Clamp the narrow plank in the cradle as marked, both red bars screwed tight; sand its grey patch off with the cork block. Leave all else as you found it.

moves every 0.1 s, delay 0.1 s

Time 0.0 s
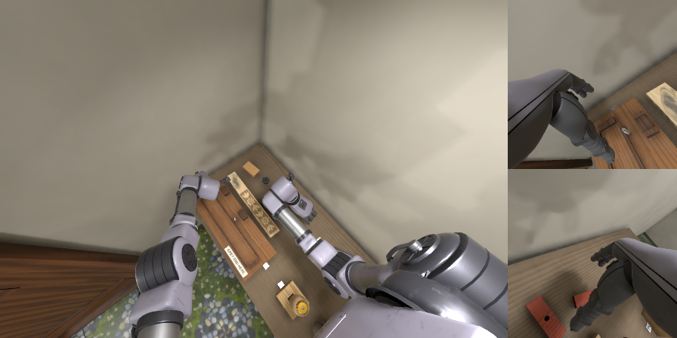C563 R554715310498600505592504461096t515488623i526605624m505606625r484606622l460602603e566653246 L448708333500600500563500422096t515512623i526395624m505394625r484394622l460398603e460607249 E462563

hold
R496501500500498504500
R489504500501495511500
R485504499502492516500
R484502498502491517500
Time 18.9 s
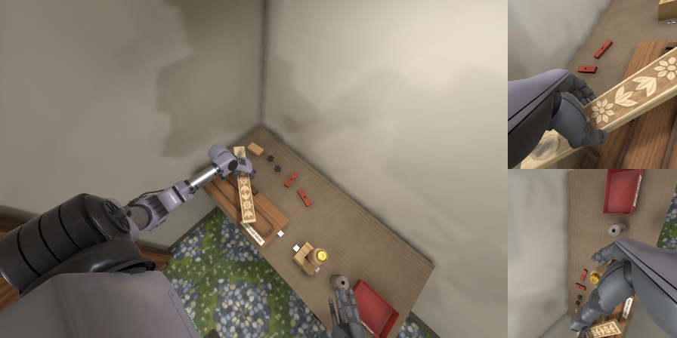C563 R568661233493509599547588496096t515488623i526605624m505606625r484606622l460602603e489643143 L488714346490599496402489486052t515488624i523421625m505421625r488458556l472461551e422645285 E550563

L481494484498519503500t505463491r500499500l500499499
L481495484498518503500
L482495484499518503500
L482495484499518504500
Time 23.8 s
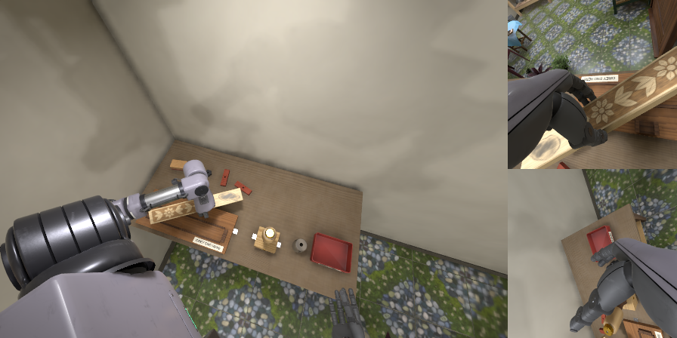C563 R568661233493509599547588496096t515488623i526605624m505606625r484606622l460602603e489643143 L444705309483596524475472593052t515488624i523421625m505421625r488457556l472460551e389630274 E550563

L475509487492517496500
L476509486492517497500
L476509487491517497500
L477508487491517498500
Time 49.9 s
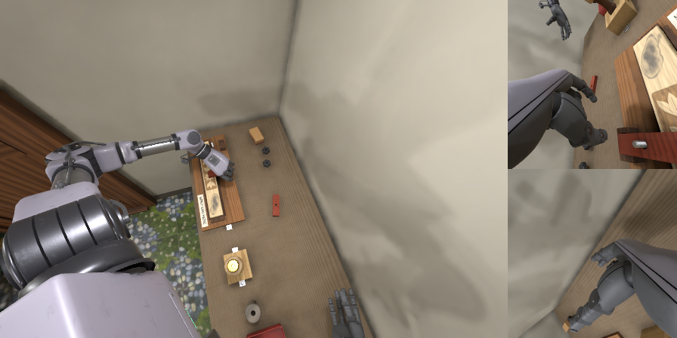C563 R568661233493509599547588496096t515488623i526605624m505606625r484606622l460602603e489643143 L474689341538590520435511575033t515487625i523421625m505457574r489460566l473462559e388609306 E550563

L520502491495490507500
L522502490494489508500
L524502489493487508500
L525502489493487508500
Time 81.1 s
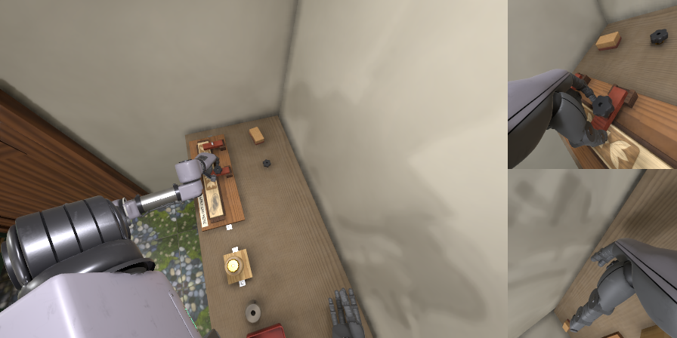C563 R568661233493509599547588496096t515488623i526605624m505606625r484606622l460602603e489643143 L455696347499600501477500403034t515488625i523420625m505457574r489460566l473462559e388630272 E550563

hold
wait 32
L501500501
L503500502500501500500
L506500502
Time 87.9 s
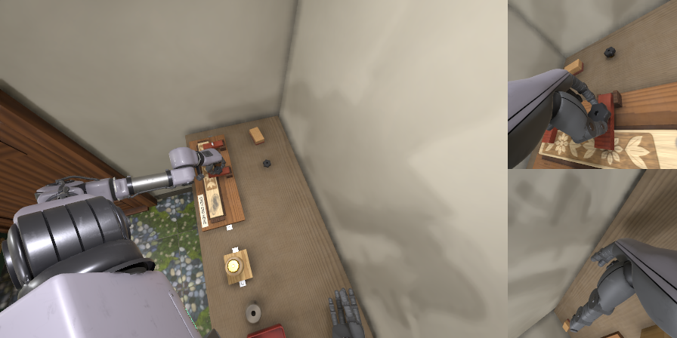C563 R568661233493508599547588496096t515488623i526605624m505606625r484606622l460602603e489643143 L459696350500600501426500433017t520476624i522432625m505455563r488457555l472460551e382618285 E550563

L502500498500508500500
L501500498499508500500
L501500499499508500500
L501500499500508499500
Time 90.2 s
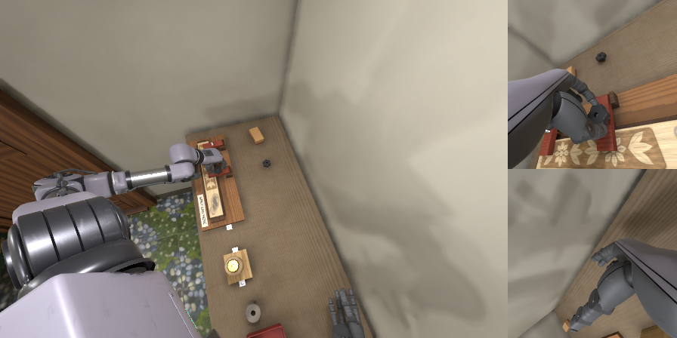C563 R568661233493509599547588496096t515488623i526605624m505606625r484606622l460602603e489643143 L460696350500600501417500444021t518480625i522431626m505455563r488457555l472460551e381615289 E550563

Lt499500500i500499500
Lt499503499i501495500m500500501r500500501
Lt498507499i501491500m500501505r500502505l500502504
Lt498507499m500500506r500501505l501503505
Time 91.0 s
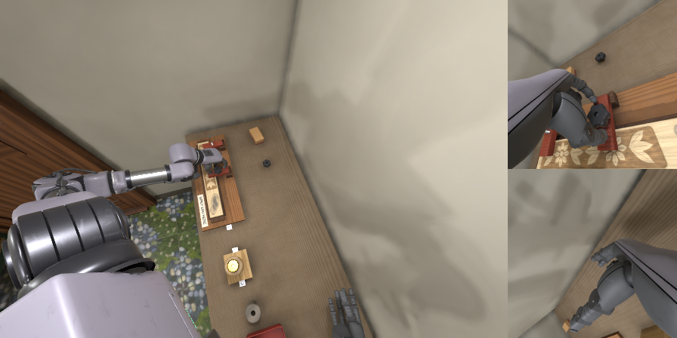C563 R568661233493508599547588496096t515488623i526605624m505606625r484606622l460602603e489643143 L460696350500600501417500445032t515486624i523421626m505456572r489459563l473463558e381615289 E550563

L500493500500502500500l500500501
L501487501m500500501
L502481501
L507481502500499500500t500503500i501496500
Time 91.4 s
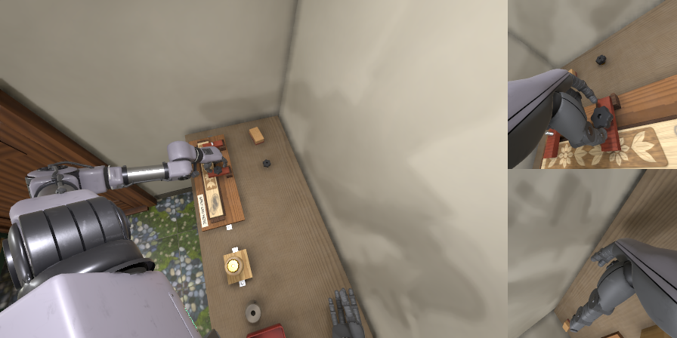C563 R568661233493508599547588496096t515488623i526605624m505606625r484606622l460602603e489643143 L460693350500600501416500446031t515486624i523422626m505457574r489460566l473463559e380611292 E550563

L514484504500498500500t500505500i501494500
L522491506500496500500
L529499508500494500500
L537504510500493499500
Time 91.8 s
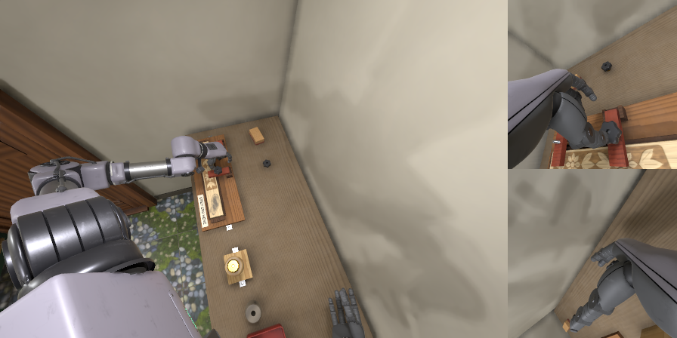C563 R568661233493508599547588496096t515488623i526605624m505606625r484606622l460602603e489643143 L466687352499600501418500443038t515490624i524417626m505457574r489460566l473463559e381610295 E550563

L544505511500492500500
L547505513500492500500
L551506514500491500500
L551506514500490500500
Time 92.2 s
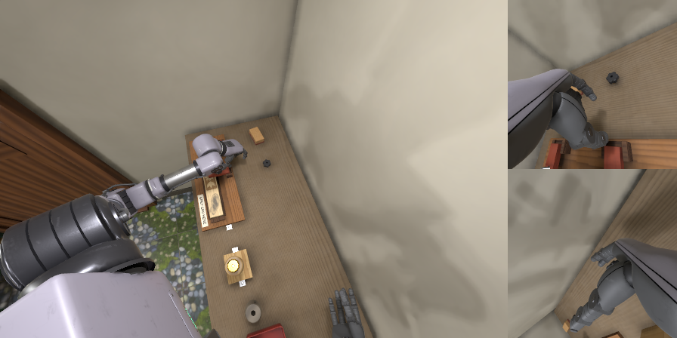C563 R568661233494509599547588496096t515488623i526605624m505606625r484606622l460602603e489643143 L482689356500600500424500435039t515490624i524416626m505457574r489460566l473463559e403636286 E550563

L552506514500490500500
L550506513501491500500
L548507513501491500500
L540510511501492500500
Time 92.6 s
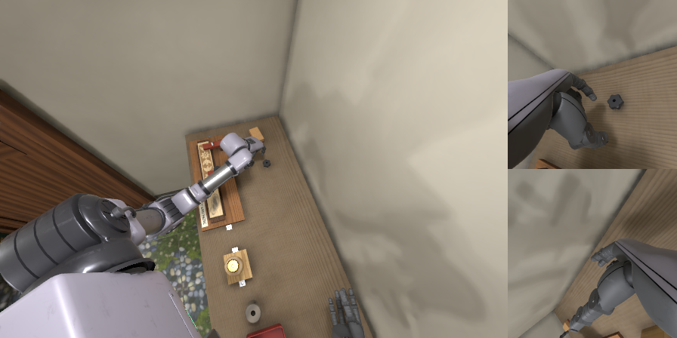C563 R568661233494509599547588496096t515488623i526605624m505606625r484606622l460602603e489643143 L503691362500600500434500425039t515490624i524416626m505457574r489460566l473463559e434648283 E550563

L529512509501494500500
L517512505
L508510502500498500500
L502507501
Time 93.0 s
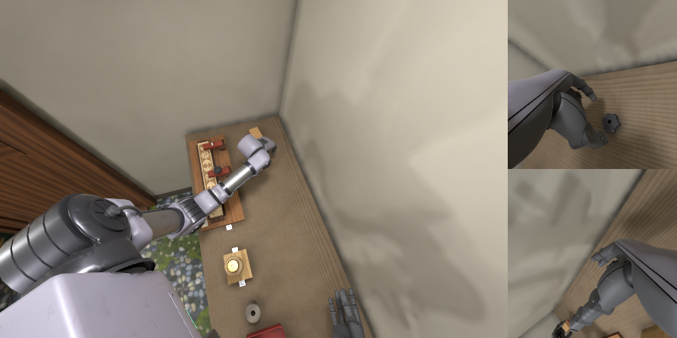C563 R568661233493508599547588496096t515488623i526605624m505606625r484606622l460602603e489643143 L517696366500600500441500420039t515490624i524416626m505457574r489460566l473463559e452648283 E550563

hold
hold
hold
L500503500
L500507500
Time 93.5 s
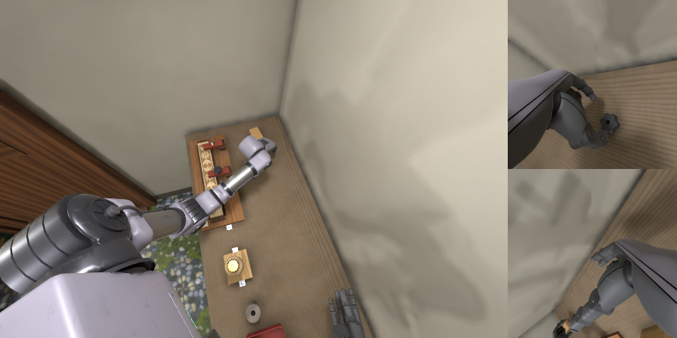C563 R568661233493508599547588496096t515488623i526605624m505606625r484606622l460602603e489643143 L517697367500600500441500419039t515490624i524416626m505457574r489460566l473463559e453648283 E550563

L500514500
L499519500500499501500
L499522499
L500521499501499500500t500497500i500502500
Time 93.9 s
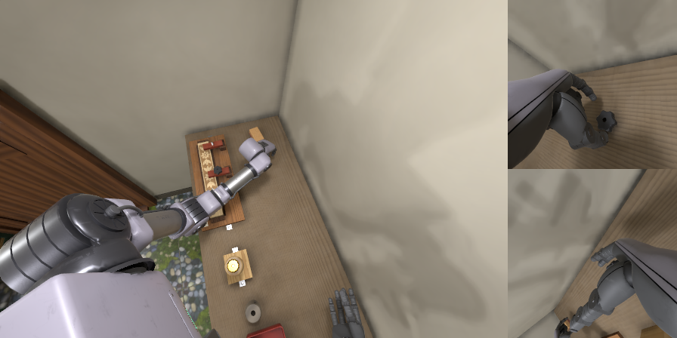C563 R568661233493509599547588496096t515488623i526605624m505606625r484606622l460602603e489643143 L517703367500600500442500419039t515490624i524416626m505457574r489460566l473463559e454648283 E550563

L500516499501499500500t500493500i500505500
L500510500500499500500t500490500i499508500
Lt500489500i499510500
Lt500491500i499511500
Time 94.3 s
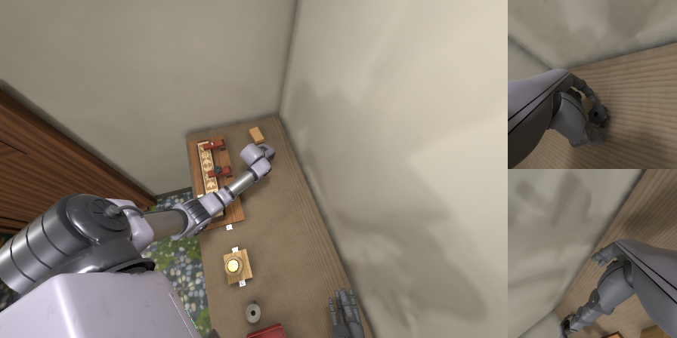C563 R568661233493509599547588496096t515488623i526605624m505606625r484606622l460602603e489643143 L517709366500600500443500418030t515484624i523421626m505457574r489460566l473463559e455648282 E550563

L499500500t500492500i499511500
Lt500492500i499511500
Lt500496499i499506498
Lt502483495i499518493m500500497r500500497l500500498
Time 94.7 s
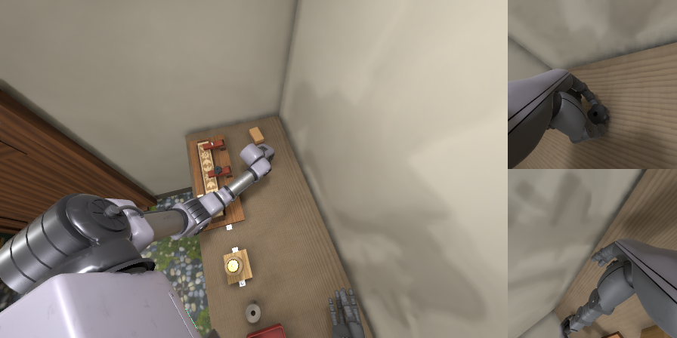C563 R568661233493508599547588496096t515488623i526605624m505606625r484606622l460602603e489643143 L517710366500600500443500418018t515477625i522431627m505457574r489460566l473463559e455648282 E550563

Lt504470489i498529487
Lt504467487i497531486m500500497r500500497l500500497
Lt505465487i497532486m500500497r500500497
Lt507466487i497533485m500500497r500500497l500500498
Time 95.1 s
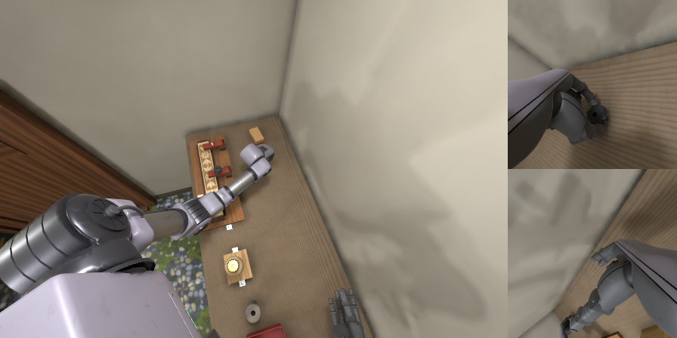C563 R568661233493509599547588496096t515488623i526605624m505606625r484606622l460602603e489643143 L517710366500600500443500418016t512476624i522433625m505457571r489460563l473463557e455648282 E550563

Lt509467488m500500497r500500497l500500498
Lm500500497r500499497l500500498
hold
L500495500t509466487m500500497r500499497l500499498
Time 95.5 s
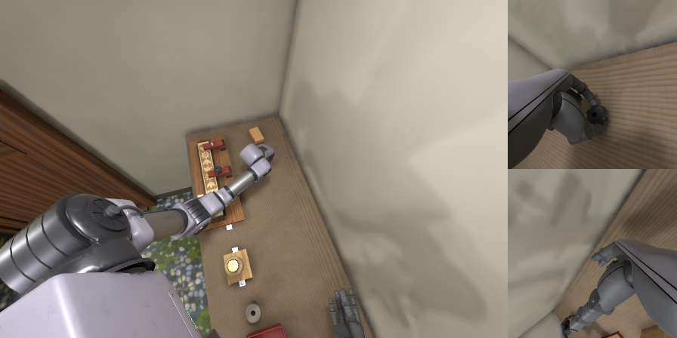C563 R568661233493508599547588496096t515488623i526605624m505606625r484606622l460602603e489643143 L517710366500600500443500418016t512475624i522433625m505457568r489459559l473463554e455648282 E550563

L500489500
L498480501500499500500
L495474502500497500500m500499498r500499499l500499499
L489473504500493500500
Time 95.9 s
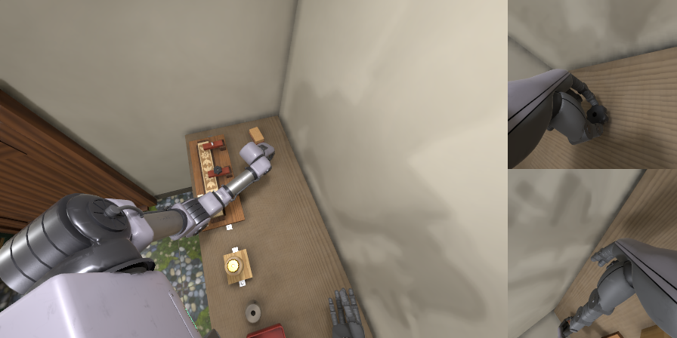C563 R568661233493508599547588496096t515488623i526605624m505606625r484606622l460602603e489643143 L517707366500600500443500418016t513475624i522433625m505457565r488459557l473462553e454648282 E550563

L482478505500489500500
L475485508500486500500m500499499r500499500l500499499
L469489510500483500500
L467493510500481500500
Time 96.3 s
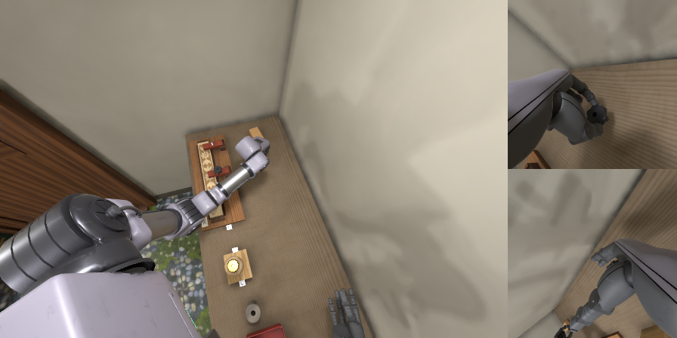C563 R568661233493509599547588496096t515488623i526605624m505606625r484606622l460602603e489643143 L510696369500600500456500410016t513475624i522433625m505455563r488457556l472461552e449648283 E550563

L468493510500481500500
L468494510500481501500
L468493511500481501500
L467494510500481500500t509466487
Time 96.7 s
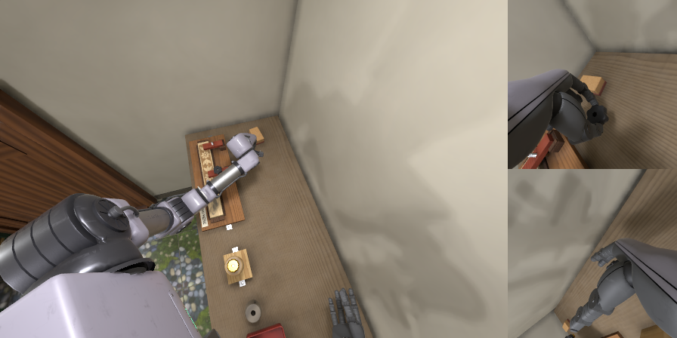C563 R568661233493509599547588496096t515488623i526605624m505606625r484606622l460602603e489643143 L498693372500600500478500402017t513475624i522433625m505455563r488457556l472460551e441648284 E550563

L468494510500481500500
L467494510500480500500
L468493510500481501500
L468494510500481501500
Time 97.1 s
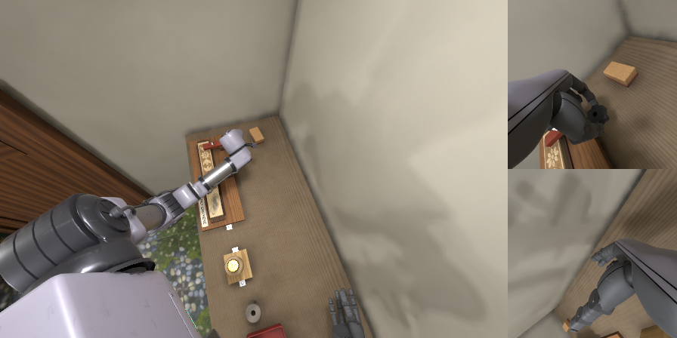C563 R568661233493509599547588496096t515488623i526605624m505606625r484606622l460602603e489643143 L484691376500600500506500400017t515476624i522433625m505455563r488457556l472460551e434646287 E550563

L468494510500481500500
L467494510500481500500
L468493510500481500500
L468493510499481501500
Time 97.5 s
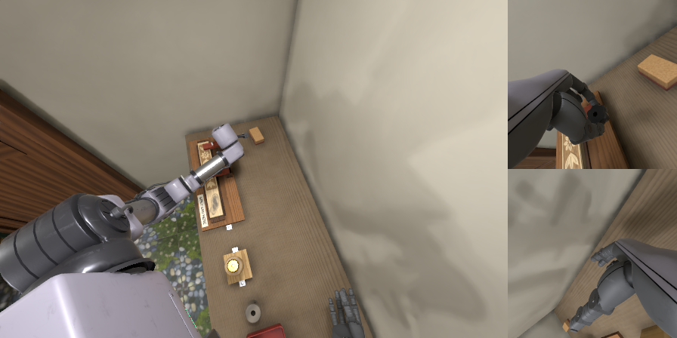C563 R568661233493508599547588496096t515488623i526605624m505606625r484606622l460602603e489643143 L468688381500600500537500407017t515476624i522433625m505455563r488457556l472460551e427643292 E550563

L468494510499481501500
L469495510500482500500
L472499509500484500500
L479504507500488501500
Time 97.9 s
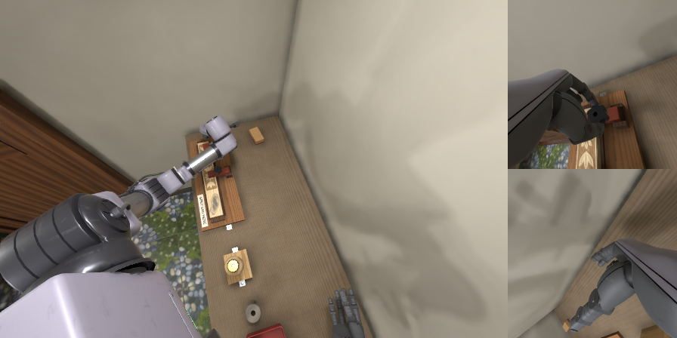C563 R568661233493508599547588496096t515488623i526605624m505606625r484606622l460602603e489643143 L455685385500600500561500421017t515476624i522433625m505455563r488457556l472460551e422639297 E550563

L486508505500491501500
L493508502
L497507500
L499504500500500500500
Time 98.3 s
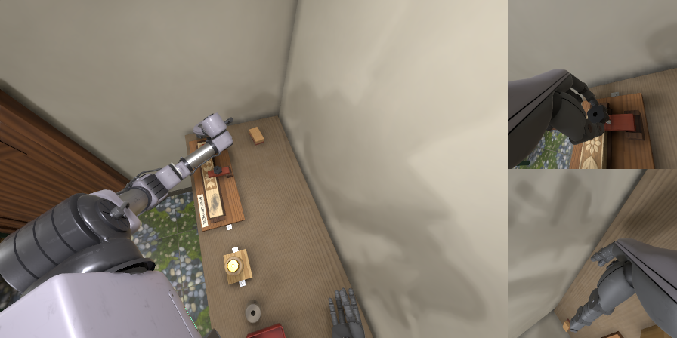C563 R568661233493509599547588496096t515488623i526605624m505606625r484606622l460602603e489643143 L448688387500600500571500429017t515476624i522433625m505455563r488457556l472460551e422638299 E550563

L501502500
hold
hold
hold
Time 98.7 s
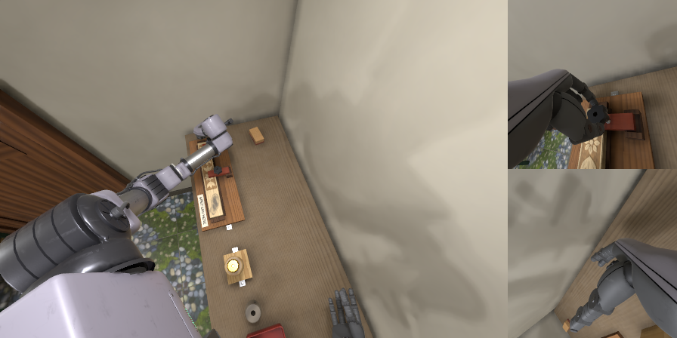C563 R568661233493508599547588496096t515488623i526605624m505606625r484606622l460602603e489643143 L448689386500600500571500430017t515476624i522433625m505455563r488457556l472460551e422638299 E550563

L500500500
L500501500500499500500
L499503500499498500500
L500505501499498500500
L500505501
L500505500
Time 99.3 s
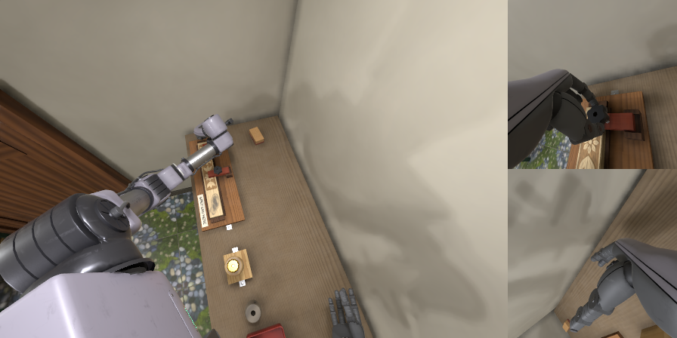C563 R568661233493508599547588496096t515488623i526605624m505606625r484606622l460602603e489643143 L448691387500600499573499431017t515476624i522433625m505455563r488457556l472460551e423638299 E550563

L500505499
L500506500
L500506500
L500505500
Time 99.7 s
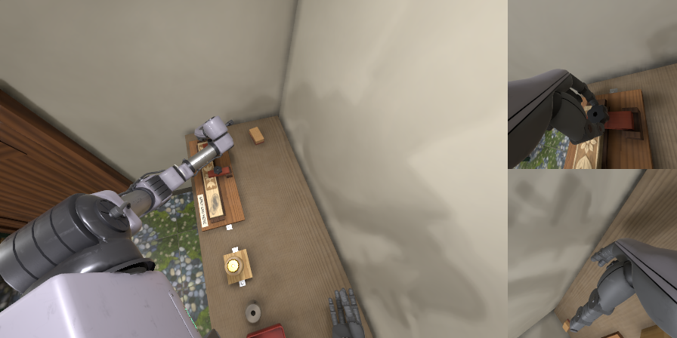C563 R568661233493509599547588496096t515488623i526605624m505606625r484606622l460602603e489643143 L448693387500600499572499431017t515476624i522433625m505455563r488457556l472460551e424639299 E550563

L500505500
L500505500
L500505500
L500500500
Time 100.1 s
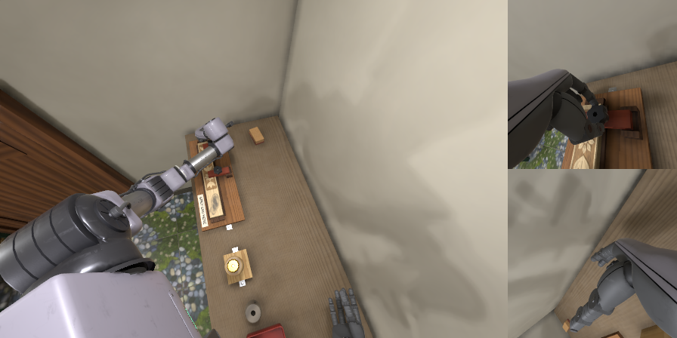C563 R568661233493508599547588496096t515488623i526605624m505606625r484606622l460602603e489643143 L448695387500600499572499431017t515476624i522433625m505455563r488457556l472460551e425639298 E550563

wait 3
L500500500
hold
Lt505475492i498524491
Lt501492498i499507498
L500499500t500501500i500499500
hold
Lt500501500
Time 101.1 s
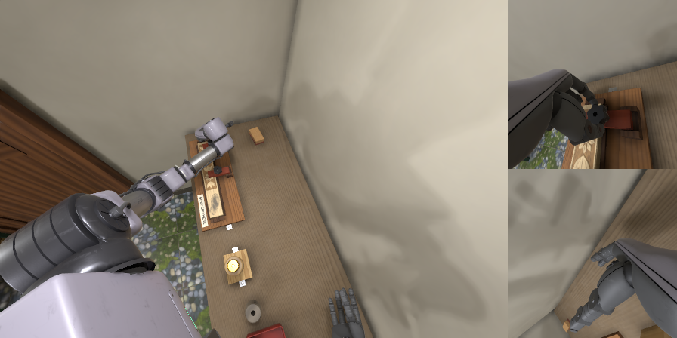C563 R568661233493509599547588496096t515488623i526605624m505606625r484606622l460602603e489643143 L448694387500600499572499431020t515478624i522431625m505455563r488457556l472460551e425639298 E550563

Li500500499
L500500500t500503500i500498500
Lt501507500i501493500m500501504r500501503l500501503
Lt501509500i501489500m500501506r500502506l500501504
Lt500507500m500500506r500503507l500501504
Li501496500m500500506r500502506l500501505
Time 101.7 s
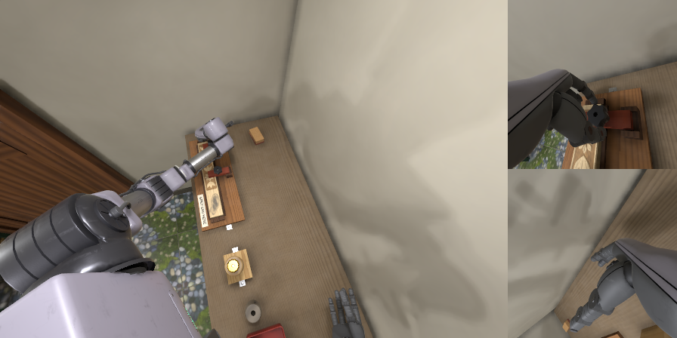C563 R568661233493508599547588496096t515488623i526605624m505606625r484606622l460602603e489643143 L448694387500600499572499431030t515484624i523424625m505456566r488458559l473461553e425639298 E550563

Lm500501505r500501504
Lm500501504l500501503
hold
L500501499m500500501r500500501
